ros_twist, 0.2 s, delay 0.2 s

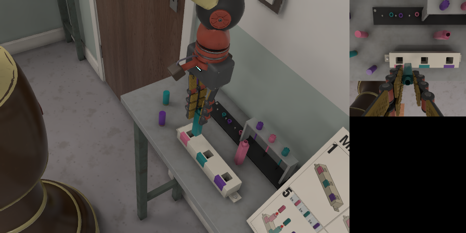R 474 -371 146, 0 1 -100, -2 -100 -1, 18. Base. Camera 92 -730 729, 43 50 -76, 81 -59 7

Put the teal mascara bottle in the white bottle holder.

twist: {linear: {x: 0.001, y: -0.033, z: -0.038}, angular: {x: 0.00, y: -0.01, z: -0.05}}
gripper: {position: 0.014}
cmd_vel: {linear: {x: 0.000, y: 0.000}, angular: {z: 0.00}}
